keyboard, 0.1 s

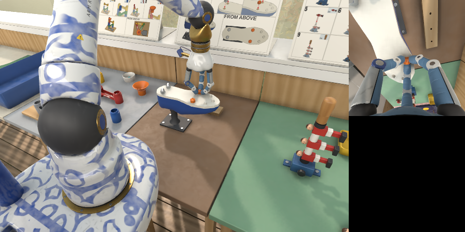R 61 423 686, -1 100 1, 97 1 26, 11, tips 0 -13 146, 11 7 146, -11 7 146. Base. Camera 589, -4 61 79, 100 7 0

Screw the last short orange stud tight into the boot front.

> d1 w1 e13 x11
